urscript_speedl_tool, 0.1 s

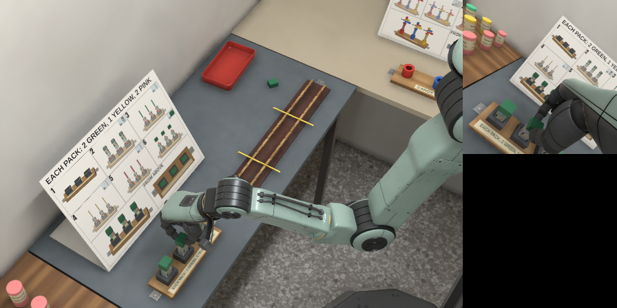R -108 1349 827, 0 100 2, -88 -1 48, 5, tips 21 40 148, 24 73 150, 8 54 76, -13 52 68. Base. Camera 1449, 0 78 62, 100 -1 0

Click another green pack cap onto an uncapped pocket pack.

speedl(in_tool([0.000, 0.000, 0.000, 0.00, 0.00, 0.00]), a=5)
rq_move(255)
set_thumb([0.000, 0.000, 0.000])
set_index([0.000, 0.000, 0.000])
set_middle([0.000, 0.000, 0.000])
set_ring([0.000, 0.000, 0.000])
set_base([0.000, 0.000, 0.00])
